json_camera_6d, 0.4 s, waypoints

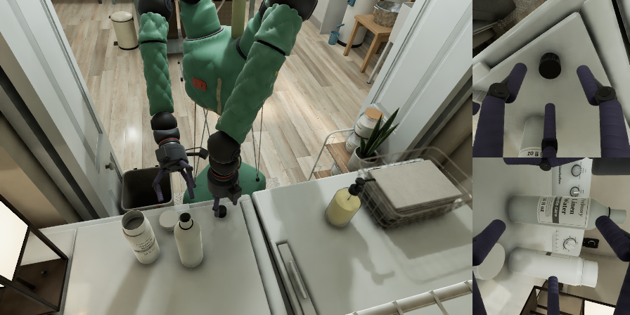R -149 106 740, 31 87 -38, 60 -49 -63, 102. L -42 137 800, -6 66 75, 99 -7 14, 64. Camera 754, 6 -66 -75
{"right": {"position": [-0.149, 0.106, 0.740], "rotation": [0.737, 0.029, 0.675, 0.599, -0.491, -0.633], "gripper": 0.102}, "left": {"position": [-0.042, 0.137, 0.800], "rotation": [-0.147, -0.745, 0.651, 0.988, -0.073, 0.139], "gripper": 0.064}}

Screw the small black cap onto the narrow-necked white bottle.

{"right": {"position": [-0.149, 0.107, 0.739], "rotation": [0.739, 0.028, 0.673, 0.596, -0.492, -0.634], "gripper": 0.102}, "left": {"position": [-0.046, 0.172, 0.837], "rotation": [-0.154, -0.743, 0.651, 0.986, -0.076, 0.146], "gripper": 0.064}}
